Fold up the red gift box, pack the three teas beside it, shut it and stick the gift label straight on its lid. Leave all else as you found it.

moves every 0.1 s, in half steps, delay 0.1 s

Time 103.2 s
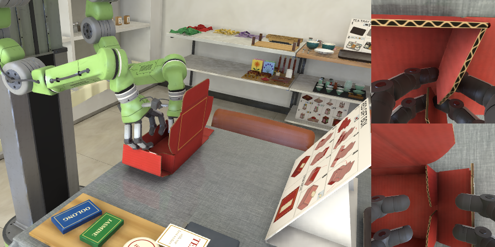C524 R477612454543590506459525413044t519470630i518530631m482529631r482470630e381574479 L501631503517598492545500589000t520513646i518500640m482492644r482507643e434587557

Rm500501500
hold
hold
hold
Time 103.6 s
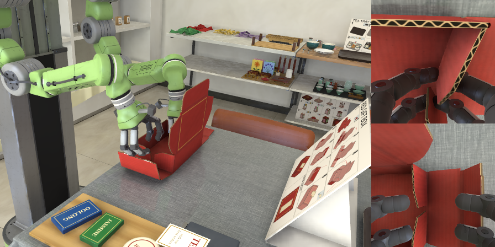C524 R476614452543590506459525413044t519470630i518530631m482531631r482470630e381575479 L501631503517598492545500589000t520513646i518500640m482492644r482507643e434587557

R502490499500504500500m500499500
R502480499502506499500
R499470498
R495466496501500502500
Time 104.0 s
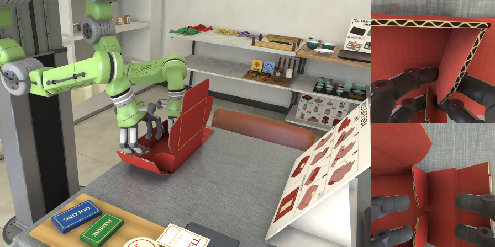C524 R476612451543590505457525413044t519470630i518530631m482531631r482470630e381575479 L501631503517598492545500589000t520513646i518500640m482492644r482507643e434587557

R491464489503498505500
R487466482504498507500
R478476469504496511500
R468488456507496517500e526486476
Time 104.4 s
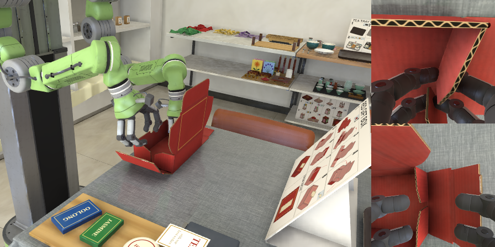C524 R474604449541591507457526414044t519470630i518530631m482530631r482470630e383572477 L501631503517598492545500589000t520513646i518500640m482492644r482507643e434587557

R461502444509496520500
R459512436509494520500
R463524438508494518500
R470530450506496515500
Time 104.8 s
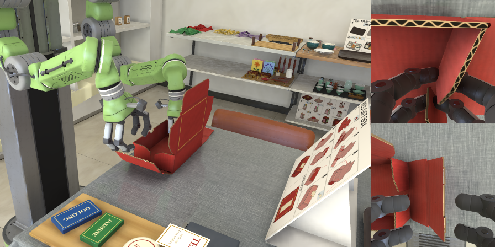C524 R465604438529595514457526414044t519470630i518530631m482530631r482470630e387568472 L501631503517598492545500589000t520513646i518500640m482492644r482507643e434587557

R483522470503498510500
R495508491
hold
R502500503
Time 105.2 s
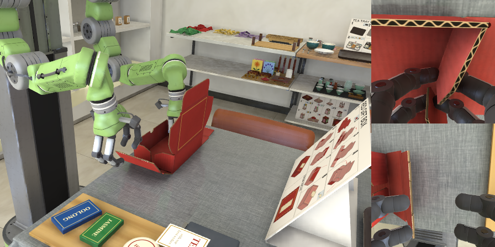C524 R461609431523596518457526414044t519470630i518530631m482530631r482470630e390566468 L501631503517598492545500589000t520513646i518500640m482492644r482507643e434587557

R502502499
R493510488501500502500
R486520476502500503500
R487534473502498503500
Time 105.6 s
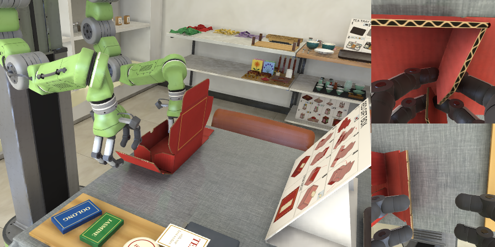C524 R460609430522596518456526414044t519470630i518530631m482530631r482470630e390567468 L501631503517598492545500589000t520513646i518500640m482492644r482507643e434587557

R491548480502498503500
R496554489497500504500
R499554498
R505546509497500502500
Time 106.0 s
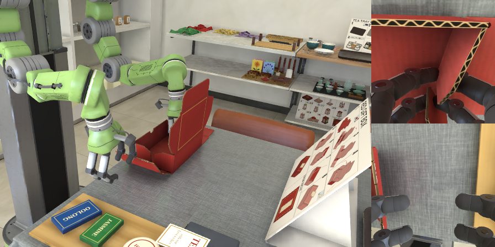C524 R458619425519596519456526414044t519470630i518530631m482530631r482470630e390569466 L501631503517598492545500589000t520513646i518500640m482492644r482507643e434587557

R509538520
R519524538497500499500
R527512552498502497500
R530500557499502494500
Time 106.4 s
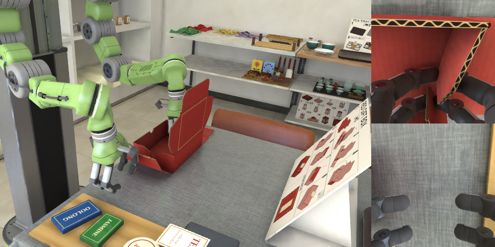C524 R459627429518597518456524413044t519470630i518530631m482530631r482470630e390572468 L501631503517598492545500589000t520513646i518500640m482492644r482507643e434587557

R528494558501502493500
R528488553501500493500
R525486548499500494500r500500501
R525480544499502494500
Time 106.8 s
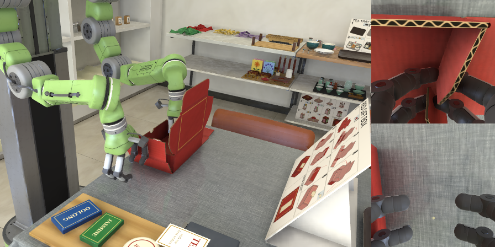C524 R465626440523596517456526414044t519470630i518530631m482530631r482470630e388574472 L501631503517598492545500589000t520513646i518500640m482492644r482507643e434587557

R525476544496502493500
R527472544496502493500
R528472546498502492500
R529478543497502490500
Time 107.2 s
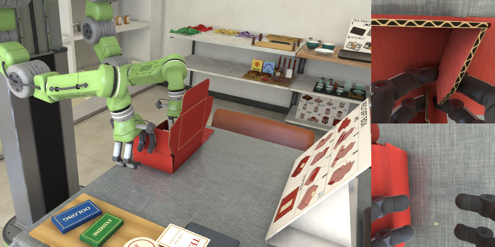C524 R470621449528595514456525414044t519470630i518530631m482530631r482471631e386575475 L501631503517598492545500589000t520513646i518500640m482492644r482507643e434587557

R529484539495502491500
R526496534494502494500r500499500
R527506531493502492500
R526514529492502493500
